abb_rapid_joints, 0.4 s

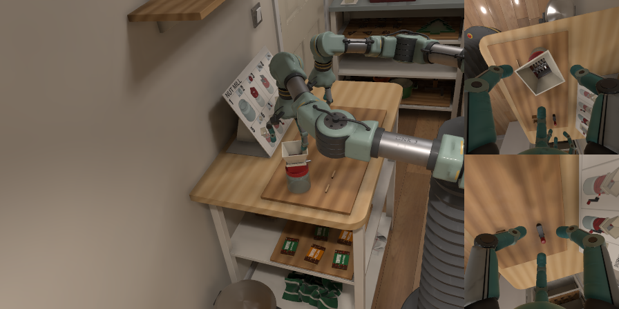R joints 81 36 -67 71 112 -123 115, 636 -306 144, 14 -6 -99, 73 -67 15, 56, tips 0 -37 146, 31 18 146, -31 18 146. L joints 95 6 -77 58 -140 128 27, 609 30 221, 3 0 -100, 93 37 2, 103, tips 0 60 147, 52 -30 146, -52 -30 146. Torso joints 373. Base. Camera 148 1037 986, 46 -67 -58, -87 -45 -18
T_ROB_R: MoveAbsJ [81.2,35.9,-67.2,70.8,111.9,-122.6,115.5], vmax, fine, tool0;
T_ROB_R: g_MoveTo 56.3;
T_ROB_R: Set_thumb [0.0,-36.6,146.3];
T_ROB_R: Set_index [31.0,17.8,146.3];
T_ROB_R: Set_middle [-31.4,18.0,146.2];
T_ROB_L: MoveAbsJ [95.0,6.1,-77.2,57.6,-140.3,128.5,27.2], vmax, fine, tool0;
T_ROB_L: g_MoveTo 103.1;
T_ROB_L: Set_thumb [0.0,59.8,146.6];
T_ROB_L: Set_index [51.6,-29.6,146.3];
T_ROB_L: Set_middle [-51.5,-29.7,146.3];
Set_torso [373.4];
Set_base [0.0,0.0,0.0];

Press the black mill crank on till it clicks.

T_ROB_R: MoveAbsJ [81.4,34.6,-72.6,58.0,110.6,-119.8,140.3], vmax, fine, tool0;
T_ROB_R: g_MoveTo 56.8;
T_ROB_R: Set_thumb [0.0,-36.9,146.4];
T_ROB_R: Set_index [31.3,17.9,146.3];
T_ROB_R: Set_middle [-31.8,18.1,146.3];
T_ROB_L: MoveAbsJ [94.5,5.4,-77.5,56.9,-140.0,129.5,28.4], vmax, fine, tool0;
T_ROB_L: g_MoveTo 102.9;
T_ROB_L: Set_index [51.7,-29.6,146.3];
T_ROB_L: Set_middle [-51.6,-29.7,146.3];
Set_base [0.1,-0.1,0.0];
